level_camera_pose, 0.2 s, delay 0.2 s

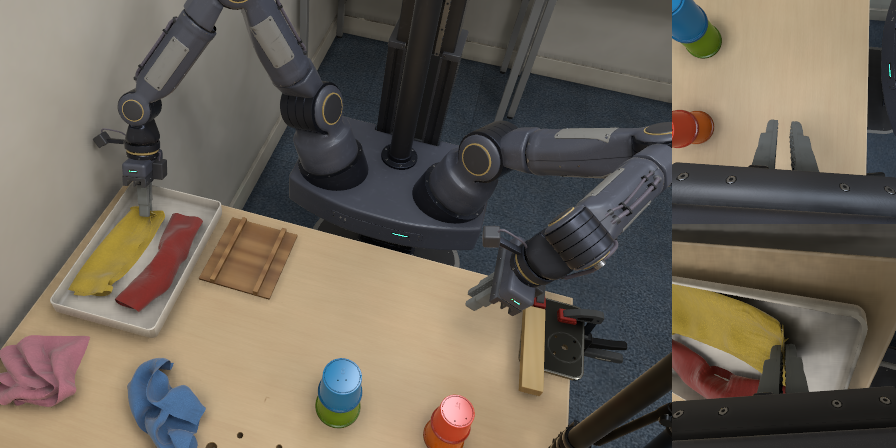R -350 963 832, -3 91 -42, 8 42 90, 3. L 280 817 539, -40 90 13, 31 0 95, 13. Base. Camera 988, 4 76 64, 100 -6 0
R412741458497591458508542590003 L570704385460590513531500595013 B500500500

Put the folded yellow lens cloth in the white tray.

R413742459497591458508542590003
